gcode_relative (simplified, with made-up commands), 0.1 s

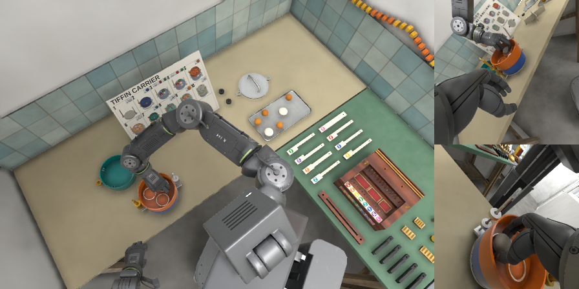R 445 -116 883, 0 0 -100, -96 30 0, 35, tips 13 14 104, 20 62 105, 5 62 105, -9 36 47, -18 35 43. L 363 139 932, 0 0 -100, -52 85 0, 24, tips 13 -21 104, 18 -58 105, 3 -58 105, -10 -58 102, -23 -59 92. Base. Camera 123 51 2026, 16 -34 -93, -91 -42 0

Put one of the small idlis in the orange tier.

T1 G91 G1 X0.5 Y0.2 Z-0.4 A0.0 B0.0 C0.0 S20.4
